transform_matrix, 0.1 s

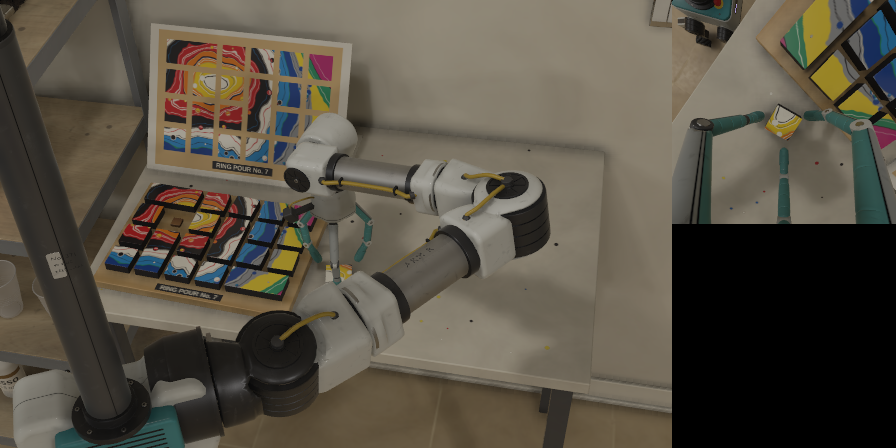R 488 -385 40, 0 0 -100, 96 -27 0, 68, tips 0 -40 199, 35 20 200, -35 20 200. Base. Camera -718 -135 1356, 70 -15 -70, -26 -96 -6
matrix: 0.275 0.962 0.000 0.488 0.962 -0.275 0.002 -0.385 0.002 -0.001 -1.000 0.040; gripper: 0.068; thumb: 0.000 -0.040 0.199; index: 0.035 0.020 0.200; middle: -0.035 0.020 0.200
base: 0.000 0.000 0.000

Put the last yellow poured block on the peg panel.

matrix: 0.282 0.959 0.000 0.488 0.959 -0.282 0.003 -0.385 0.002 -0.001 -1.000 0.020; gripper: 0.064; thumb: 0.000 -0.037 0.199; index: 0.032 0.018 0.200; middle: -0.032 0.018 0.200
